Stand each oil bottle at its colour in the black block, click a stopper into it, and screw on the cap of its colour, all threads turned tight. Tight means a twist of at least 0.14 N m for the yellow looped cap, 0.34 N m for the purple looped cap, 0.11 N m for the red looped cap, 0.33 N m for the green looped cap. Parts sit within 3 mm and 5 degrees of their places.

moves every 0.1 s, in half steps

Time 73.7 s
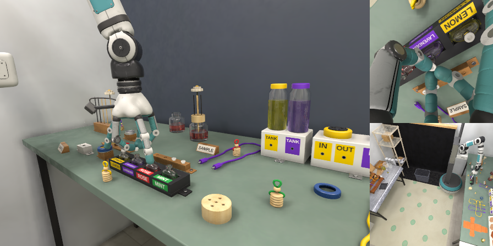C512 R468544384500600500566500575008t500489633i594470643m507510633r493509633l407470643e426390379

hold
R501506497
R503516496
R503522496
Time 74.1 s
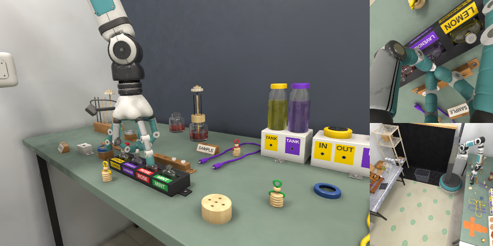C512 R468546384500600500566500575008t500489633i594470643m507510633r493509633l407470643e427391379

R501520497
R498512496
R498510496
Rt500505496i500500499r502499499
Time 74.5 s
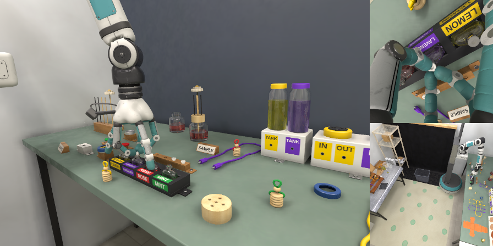C512 R468548384500600500566500575007t500488633i594470643m508509632r493508632l407470643e429392379

hold
hold
R501512497t500510492i503499499m495494495r504496497l497499499
R501520497t500517485i503499499m491488489r508490491
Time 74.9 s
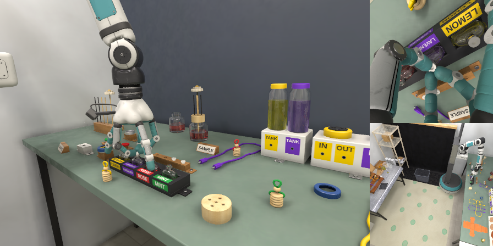C512 R468548383500600500566500575007t500488633i596469642m508509631r494508631l405469642e429393379

R501524497t500519481i501500500m489486486r510488489l499500500
R501528497t500519483i498501501r510487487l502500501
R502534499t500519483r510486487l503501501
R502536499i497501501l503501501
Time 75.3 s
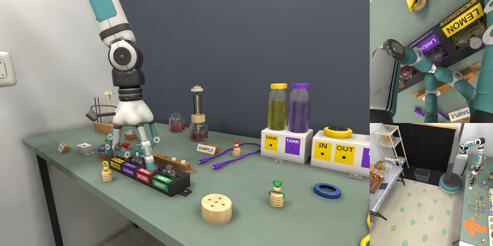C512 R468549383500600500566500575007t500488630i594470643m508509630r494508629l407470643e430393379

R502536499t500520484i497501501m488485487r511486488l502501501
hold
R499534498
Rt500522484i498500501m488485487r511485488l502500501
R499532498t500521485m488486488r511486489l503501501
R499522498t500518489i497501502m490488492r509489492l503501502
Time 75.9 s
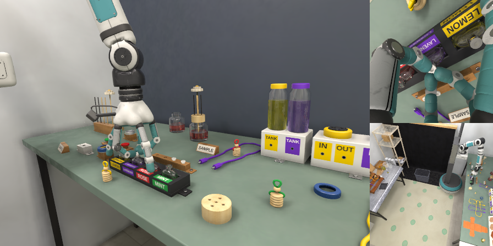C512 R468549383500600500566500575007t500487630i591470644m508509629r494508629l410471644e430394379

R499512498t500515492m492491494r507491495
R499504498t500513493m493492495r506492496
R499498498t500511493m494493495r506493496
R499496498r505494495
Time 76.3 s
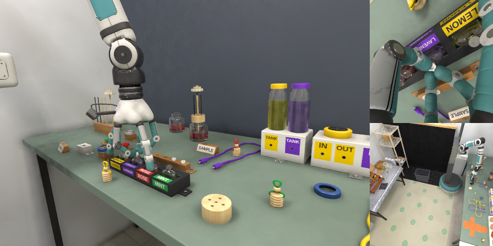C512 R468548383500600500566500575007t500488633i589471645m508509632r494508632l411471645e429393379

R501494497t500510492m494494494
R501494497t500509492m494494494r504495495
Rr504496496
Rt500509493m495495495r503496497
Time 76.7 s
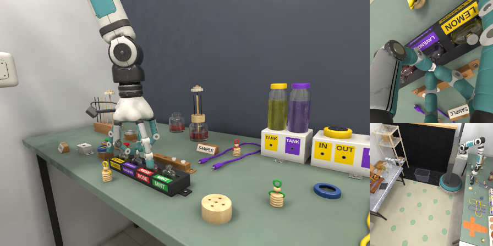C512 R468546384500600500566500575006t500488633i589471646m508508632r494507631l411471646e428392379

Rt500507494m495496496r503497498
Rt500506495m496497497r502498499
hold
hold
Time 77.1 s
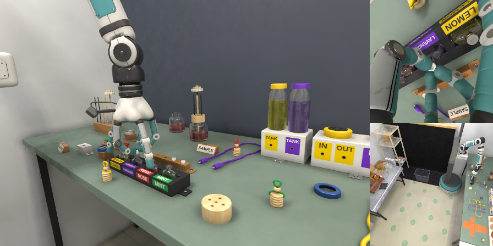C512 R468547384500600500566500575006t500488634i589471646m508508632r494507631l411471646e428392379

R500492496
R500484496m496498497r502499499
R498488496t500505496i501500499m497498498l499500499
Ri502499499r501500500l498499499
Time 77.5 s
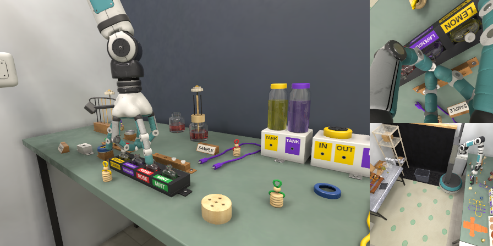C512 R468544383500600500566500575007t500488634i589471645m508509632r494508631l411471645e426390379

Ri503499498m497498498l497499498
Ri504499498l497499498
R503504496501500502500t500504496i504499498l497499498
R503504496499500507500i504499498l496499498
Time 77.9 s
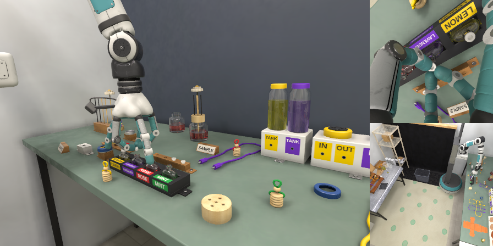C512 R468544383499600500566501575007t500488633i593470643m508509633r493508632l407470643e427390379

R503504496496500515500
R504506498492500524500i503499499l497499499
R504510498491500531500
R504510498490500534500
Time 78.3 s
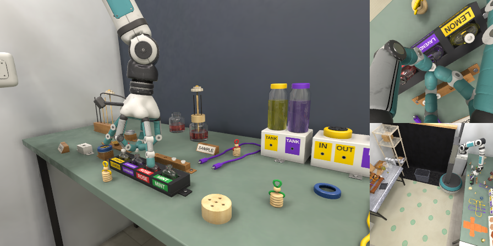C512 R468545383480598494565518574008t500488633i597469642m507509633r493509632l404469642e431395380

R504508498491500531500
R504506498492500524500t500504497i501499499m498498498r502498498l500500499
R502506499495500518500
hold
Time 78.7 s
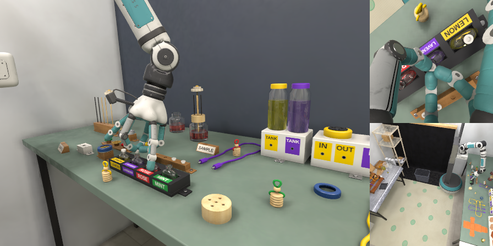C512 R468546383464593489561532573008t500488633i597468641m507509633r493509632l404469641e437402382

Ri499500500
hold
hold
R500506496m498499499r502497498
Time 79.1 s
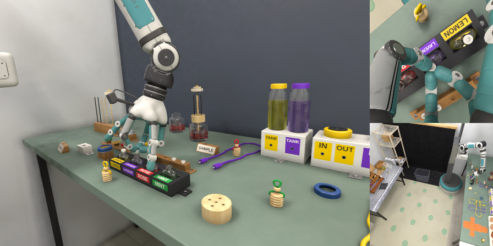C512 R468546383464593489561532573008t500488633i596468641m507509633r493509632l404469641e437402382

R498510496
R499512498
R499510498
R501508497
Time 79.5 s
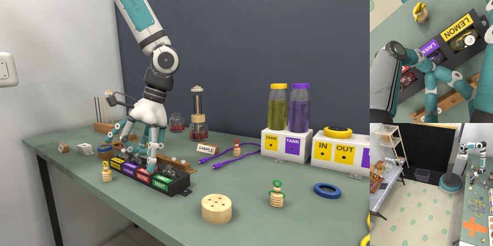C512 R468548383464593489561532573005t500491631i596468641m507509632r494508632l404469641e438403382

Ri499500501m498498498l501500501
Rt500501500i499501501m498498498
Ri498501501l502501502
hold
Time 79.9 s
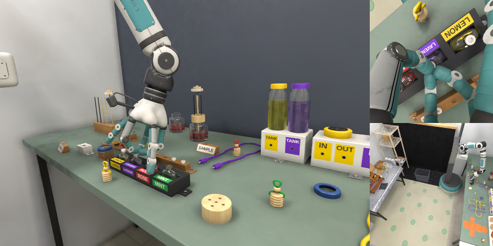C512 R468548383464593489561532573003t500492630i595469642m507508632r494507632l405469642e438404382

Rl502501501
hold
Ri501500500l500500499
Rt500496501i508497495m500502500r499503500l492497495
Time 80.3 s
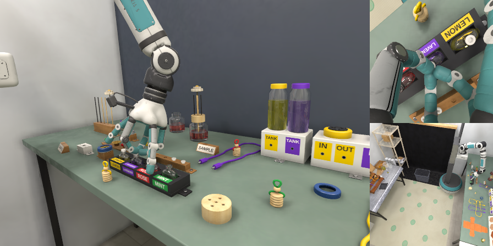C512 R468548383464593489561532573003t500492630i595469642m507508632r494507632l406470642e438404382

Rt500491502i513496491m503506501r497507501l484495490
Rt500490502i513496491m504507501r496508501l486495490
Ri511497492l489496491
Ri507498494
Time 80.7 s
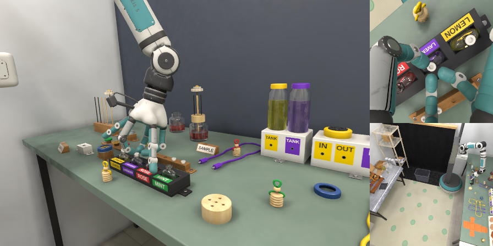C512 R468548383464593489561532573020t500482632i610464632m510514633r490514632l392465634e438404382

Rr499501500
Rt500499500i502499498l497499498
hold
Rl497499497
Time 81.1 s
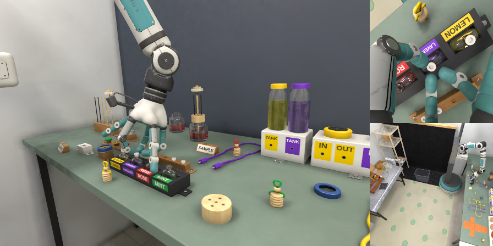C512 R468548383464593489561532573022t500481633i613463629m511515633r489515632l390464632e438404382

hold
hold
R499500498504498494500
R498500496504498485500
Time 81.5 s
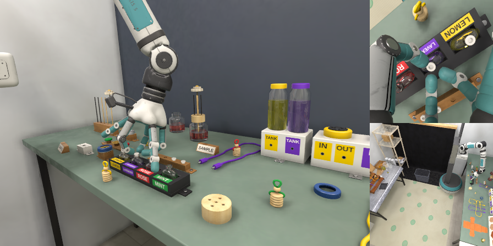C512 R468548383466593490561530574022t500481633i613463629m511515633r489515632l388463630e438403382

R497500495506500477500
R496502497510500471500
R498500496511500468500
R498500496511500468500
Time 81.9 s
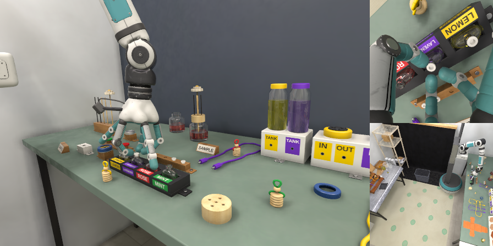C512 R468548383489599497565510575022t500481633i613463629m511515633r489515632l388463630e432396380

R498500496507500474500
R498502496505500482500
R498502496
R500502496501500497500
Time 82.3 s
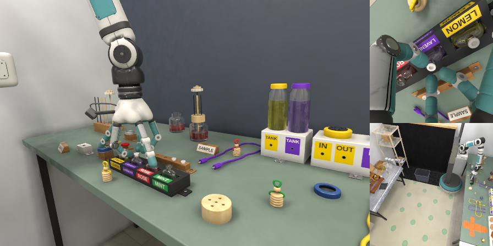C512 R468547383500600500566501575022t500481633i613463629m511515633r489515632l388463630e429392379

hold
hold
R501504497t500502500m499498500r501499500
Rt500505500m497496500r503496500
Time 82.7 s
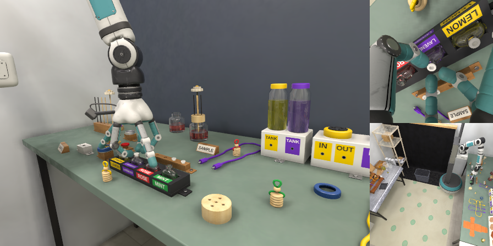C512 R468548383500600500566500575020t500482633i613463629m511514633r490515632l388463630e429392379

R501504497m497496500
Rt500505500m497496500r503496500
Rt500505500m497496500r503496500
Rt500505500m497496500r503496500
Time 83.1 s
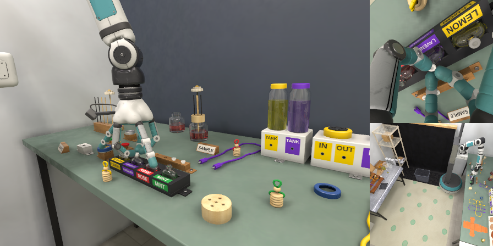C512 R468548383500600500566500575009t500488633i613463629m507510634r493510633l388463630e429392379

Rt500505500m496495499r503496500
Rt500501499m498498498r501499499
R499506498t500503496i497501503m497496495r502497496l503501503
R499512498l504501503
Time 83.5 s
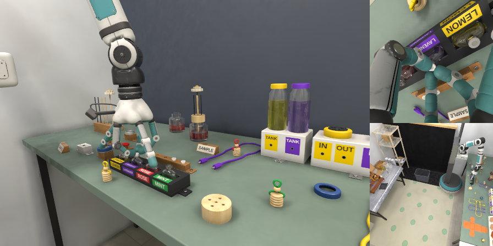C512 R468548383500600500566500575008t500488633i612464630m507509633r493509633l389464631e429392379

R500516496m498497497
R500520496t500504498r502498498
R500522496r502498499l501501501
R498526496
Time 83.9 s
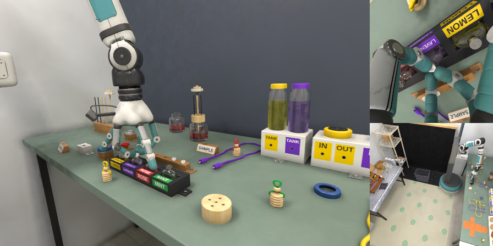C512 R468549383500600500566500575008t500488631i610464632m507509631r493510631l392465633e430393379

R498530496
R498534496
R498536496
R498536496
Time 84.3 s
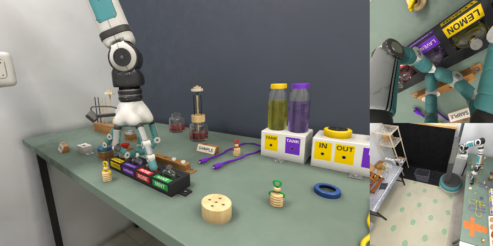C512 R468549383501600500566500575009t500487630i610464632m507509630r493510630l392465634e430394379

R498536496
hold
hold
R498524496t500505500i499500501m497496500r503497500l502500501
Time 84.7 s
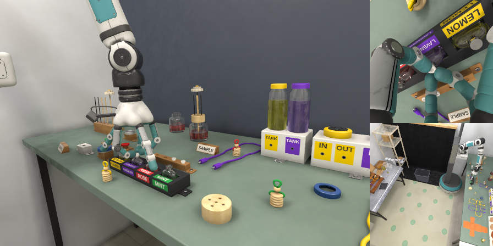C512 R468549383500600500566500575009t500487630i610464632m507509630r493509630l393465634e431394379

R498512496t500506500r503496500l503501502
R498504496i498501502m496496499l503501503
R498496496t500505500i498501502m497497500r502497500l503501502
R498492496t500504499
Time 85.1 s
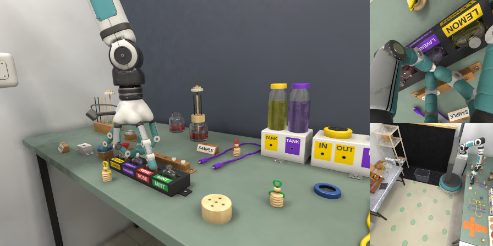C512 R468548383500600499566500575008t500489633i608465634m507510633r493509633l397466637e429393379

R498492496m497496497
R498494496t500504497i499500501r503497497l501500501
Rt500505496i498500501m497495496l503501502
Ri497501502r504496496l504501503
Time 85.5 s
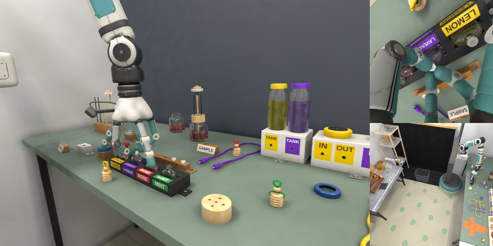C512 R468547383500600500566500575008t500489633i605466636m507509633r493509633l399467638e428391379

Rt500506495i497501502m496495495l505502504
R501504497i494502504m496494494r504495495l505502503
R501510497t500507494i494502504m495494494l506502503
R501514497i494502504r505495495l505501503
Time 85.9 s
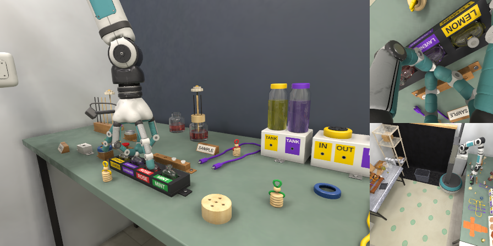C512 R468548383500600500566500575008t500489633i600468640m507509633r493509633l405469642e429392379

Ri493502504l505501503
Ri494502504l504501502
R500504496i494502503
hold
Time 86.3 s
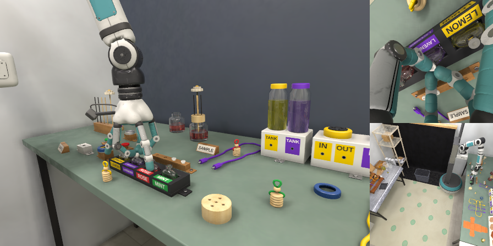C512 R468548383500600500566500575008t500489633i592470644m507509633r493509633l410470645e429392379

Rt500505496i499501501m496495496r504496497
Rt500502499i502499499m499498499r501499499
Rt500499500m500501500r500501500
hold
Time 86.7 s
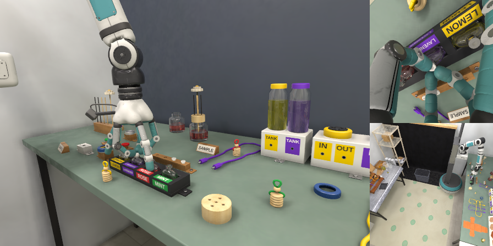C512 R468548383500600500566500575008t500488633i593470644m507510633r493509633l410471645e429392379

Rt500498500m501501500r499501500
Rt500498500i501500500m501502500r499501500
Rt500497500m502503500r498503500
Rt500495500i506498496m504505500r497504500l492498496
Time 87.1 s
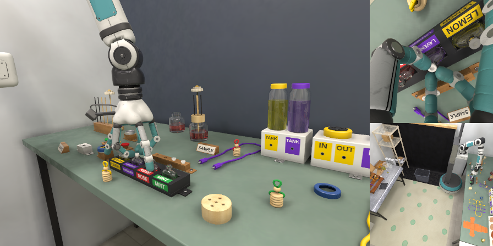C512 R468548383500600500566500575014t500485633i595469643m509512632r491511632l410470644e429393379

Ri510497493m503504500l487496492
Ri511497492m501502500l487496492
Ri512496491l487496491
Ri509497492l490497493
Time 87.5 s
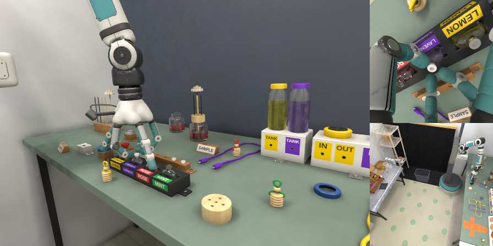C512 R468548383500600500566500575020t500482633i608465634m511515632r489514633l394466635e429393379

Ri506498494l492497493
Ri504499497
hold
Rl496499496
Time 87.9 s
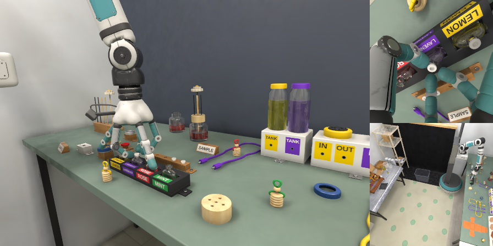C512 R468548383500600500566500575020t500482633i613463629m510515632r489514633l391464633e429393379

Rl496499496
R501500497t500499500m501501500r500501500
R509486500
R522474505
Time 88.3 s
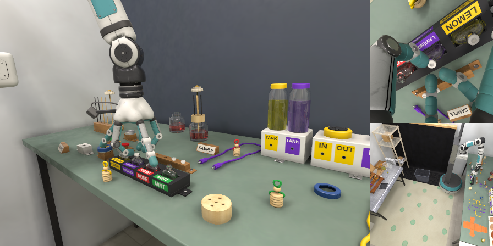C512 R469546384500600500566500575022t500481633i613463629m511515632r489515633l391465633e429392379

R552476515
R578486526
R589498532501502502500
R586508529
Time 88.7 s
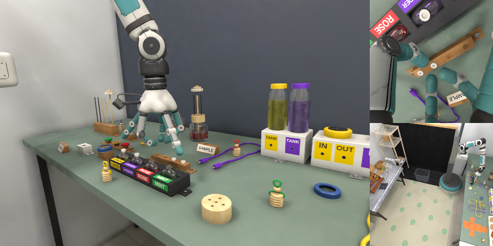C512 R485543390499600500566501575022t500481633i613463629m511516632r489515633l391465633e431395382

R561518519
R531522509
R512516501501500497500
R504508498
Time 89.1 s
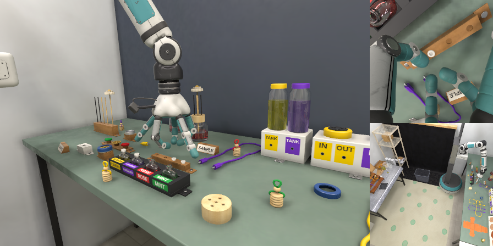C512 R492547392500600500566500575022t500481633i613464629m511516632r489515633l391465633e436401383

hold
hold
R501518497
R502534495
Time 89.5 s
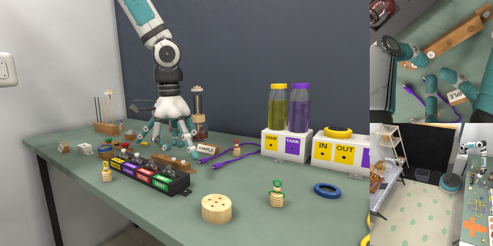C512 R492549392500600500566500575022t500481633i613464629m511516632r489515633l391465633e436401384

R502538495
R501534497
R499528498
R499522498
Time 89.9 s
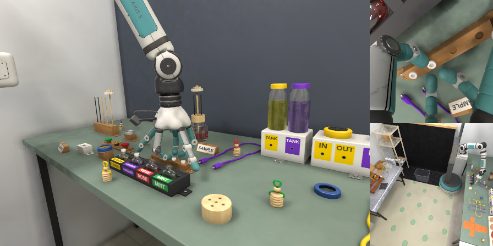C512 R492555392500600500566500575022t500481633i613464629m511516632r489515633l391465633e440406384

R501514497
hold
hold
hold
